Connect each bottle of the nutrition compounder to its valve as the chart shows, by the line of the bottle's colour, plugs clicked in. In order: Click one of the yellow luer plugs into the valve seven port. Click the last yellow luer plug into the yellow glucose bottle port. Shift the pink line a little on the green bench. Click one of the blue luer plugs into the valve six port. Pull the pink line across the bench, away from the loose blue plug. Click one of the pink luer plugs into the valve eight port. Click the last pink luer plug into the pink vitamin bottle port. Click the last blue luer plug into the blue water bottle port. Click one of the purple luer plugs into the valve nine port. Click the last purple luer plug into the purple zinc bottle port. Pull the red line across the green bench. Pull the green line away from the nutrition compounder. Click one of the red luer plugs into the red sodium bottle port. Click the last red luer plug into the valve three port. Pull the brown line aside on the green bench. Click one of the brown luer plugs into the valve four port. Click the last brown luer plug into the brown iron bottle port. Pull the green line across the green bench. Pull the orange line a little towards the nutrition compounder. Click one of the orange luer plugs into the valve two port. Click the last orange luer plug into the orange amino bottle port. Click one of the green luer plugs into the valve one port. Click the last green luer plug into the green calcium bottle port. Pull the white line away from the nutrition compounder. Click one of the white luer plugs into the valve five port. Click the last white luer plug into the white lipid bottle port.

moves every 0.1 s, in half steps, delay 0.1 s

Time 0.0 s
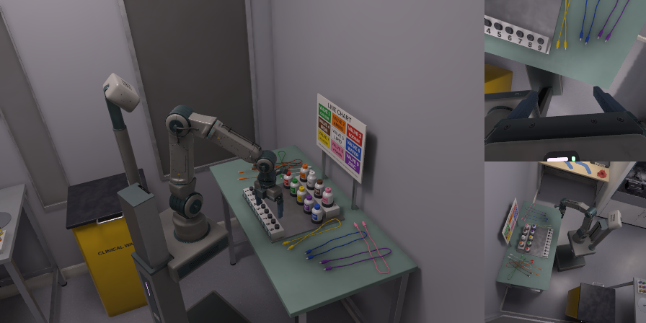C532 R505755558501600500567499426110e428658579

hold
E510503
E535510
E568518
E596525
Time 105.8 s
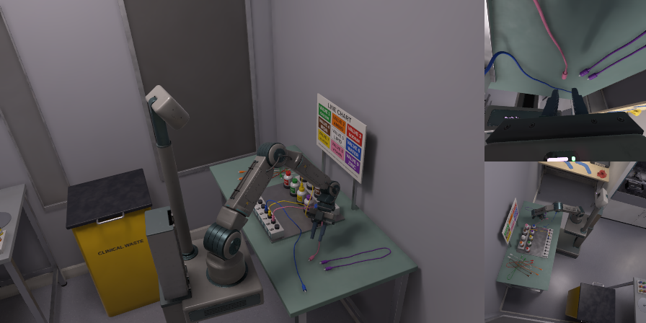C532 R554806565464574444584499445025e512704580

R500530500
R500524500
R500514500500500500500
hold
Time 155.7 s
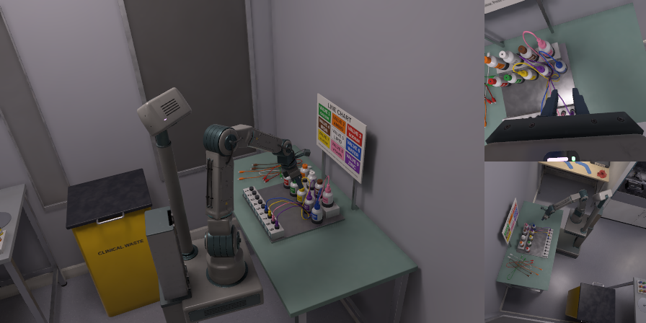C532 R542756600532594514520508402028e467660538

R496458391497498518500
R496464391496496516500
R496468388497494514500
R496470388497494514500e489502418
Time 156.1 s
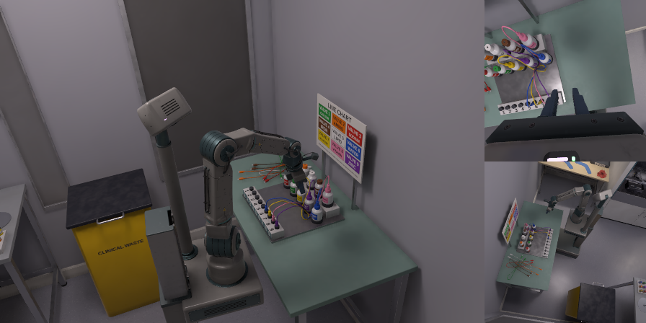C532 R541748578520597513520509402028e466658520

R495474386495494512500
R495478386496492509500
R495480386495492508500
R494482387495492508500
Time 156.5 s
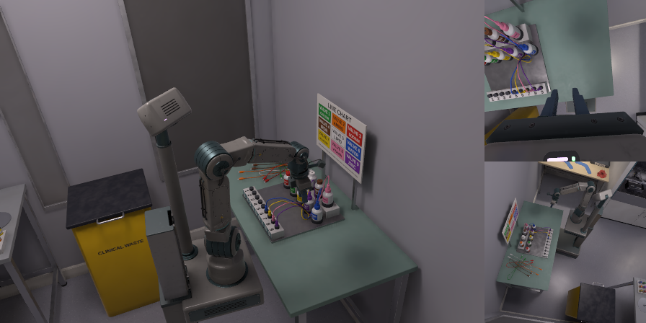C532 R540742555511599512525509403028e462659503

R494484385495490508500e478516432
R494486385496490505500
R493486383496490505500
R492488384495490503500
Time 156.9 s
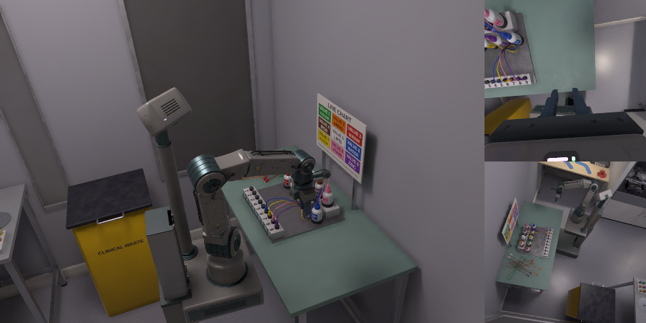C532 R538739529506599510532508405028e456663485

R493490386495490503500e471522447
R492492384494492501500e472524449
R492492384494492501500e472524454
R492492384494492501500e472522461
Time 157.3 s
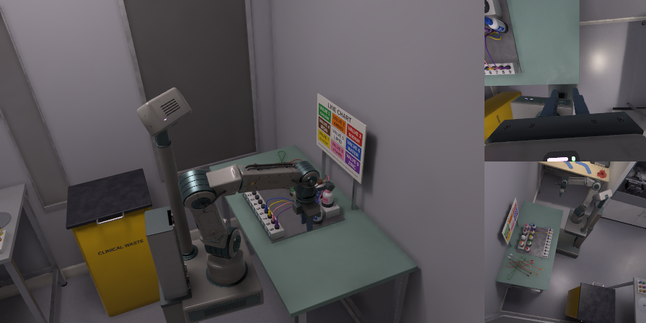C532 R536737508503600508537506407028e451667477

R490492385494492501500e475522466
R489492383494494501500e475522470
R490492385492496502500e479520473
R490492397492500502500
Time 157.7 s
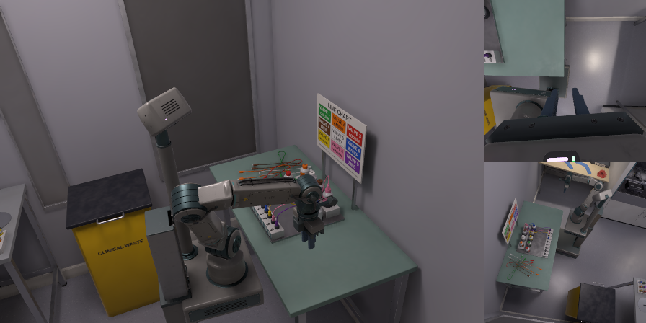C532 R533736485502600505542503409028e446672469

R492494412493504504500
R493496446495504503500
R498498478497502502500
R501498497
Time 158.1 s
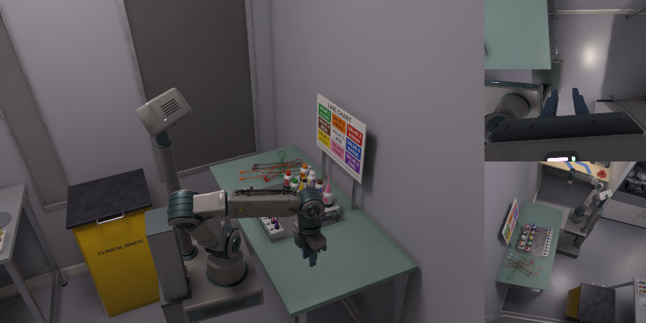C532 R531735467500600501541501409028e444674466

hold
hold
hold
B499500502
B497500508
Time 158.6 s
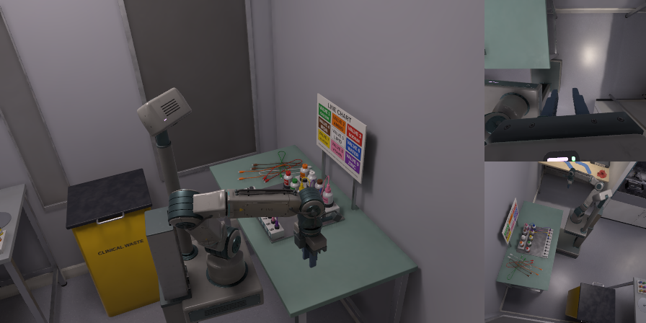C532 R531734466500600500541500409028e444673466

B494500518
B490500529
B487500540
B484499549
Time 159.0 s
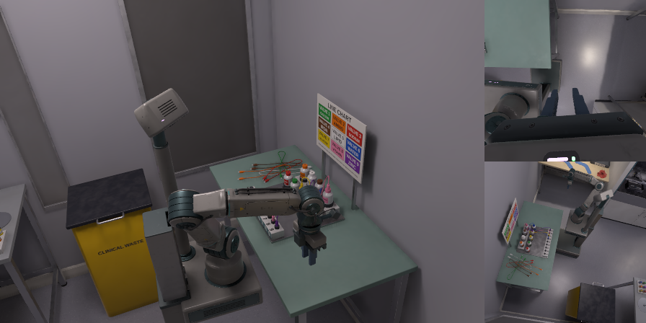C532 R531734469499600500544500410028e444673466

R501500502 B481499558
B478499564
B475498570
B473498577
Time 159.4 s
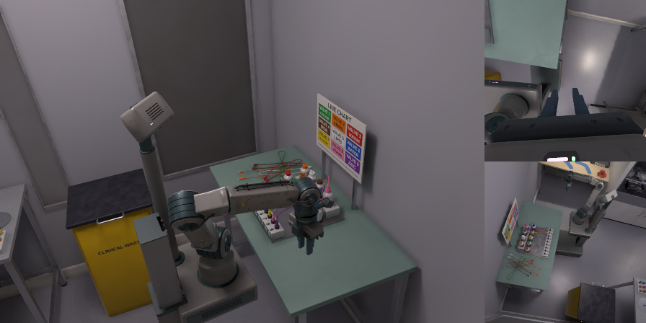C532 R530734481499600500558500418028e444673464

B472498581
B471498583
R500500502 B470497586
B470497588
